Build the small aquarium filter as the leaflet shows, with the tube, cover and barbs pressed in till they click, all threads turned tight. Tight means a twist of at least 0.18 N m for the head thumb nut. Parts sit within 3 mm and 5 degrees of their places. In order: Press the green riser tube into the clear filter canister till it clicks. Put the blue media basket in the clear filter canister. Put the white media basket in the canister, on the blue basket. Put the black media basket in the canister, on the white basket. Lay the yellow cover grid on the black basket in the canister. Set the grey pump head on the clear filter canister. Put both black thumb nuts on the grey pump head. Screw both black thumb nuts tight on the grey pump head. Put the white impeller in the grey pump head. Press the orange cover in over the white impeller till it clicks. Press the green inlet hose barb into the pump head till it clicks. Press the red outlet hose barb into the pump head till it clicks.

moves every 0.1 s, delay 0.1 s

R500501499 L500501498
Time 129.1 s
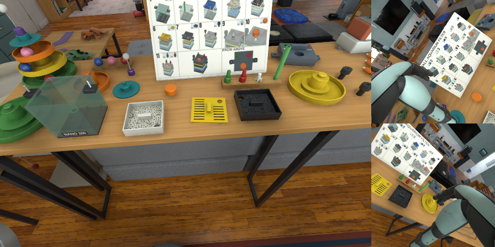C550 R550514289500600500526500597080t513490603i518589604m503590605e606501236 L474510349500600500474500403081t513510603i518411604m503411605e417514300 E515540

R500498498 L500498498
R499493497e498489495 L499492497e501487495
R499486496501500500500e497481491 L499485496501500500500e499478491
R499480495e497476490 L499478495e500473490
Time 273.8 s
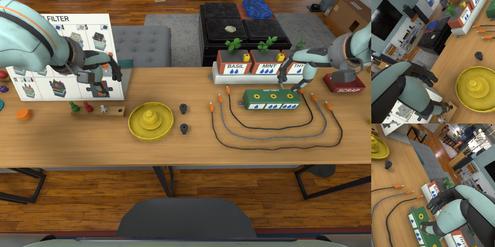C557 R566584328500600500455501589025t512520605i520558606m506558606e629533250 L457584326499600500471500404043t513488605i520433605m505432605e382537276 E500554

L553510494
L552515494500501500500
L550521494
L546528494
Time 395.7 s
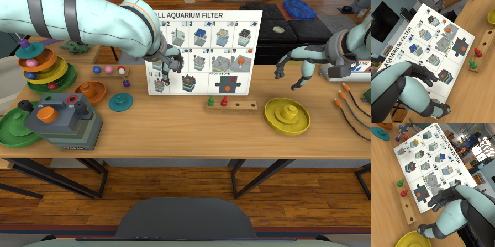C557 R566583331500600500455500589037t513515604i520564605m505564605e627528255 L495590345500600500462500407047t513491604i520431605m505431605e417527301 E500554

L547518515501488499500
L545521514501488500500
L541526513500488500500
L536530511500488500500
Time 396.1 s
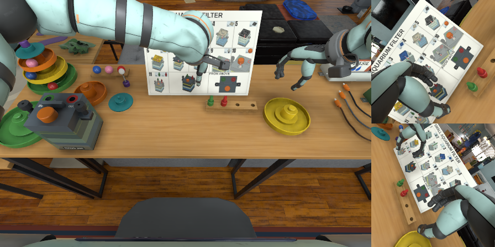C557 R566583331500600500455500589037t513515604i520564605m505564605e626528255 L516599352500600500480500402047t513491604i520431605m505431605e441533307 E500554

L526532508501489500500
L515531505501492500500e531522499
L505526501501495500500
L500520499
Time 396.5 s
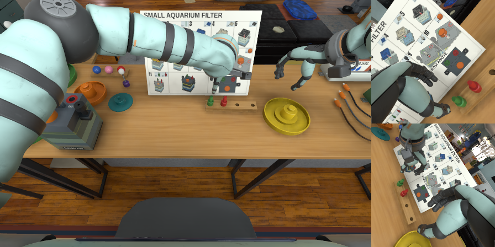C557 R566583331500600500455500589037t513515604i520564605m505564605e626528255 L524611355500600500493500400047t513491604i520431605m505431605e455541307 E500554

L498511499
L498504499
hold
hold
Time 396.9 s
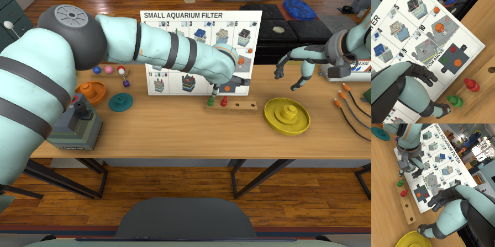C557 R566583331500600500455500589037t513515604i520564605m505564605e626528255 L524614355500600501493501400047t513491604i520431605m505431605e456543307 E500554

hold
hold
L497501497
hold
L498500498
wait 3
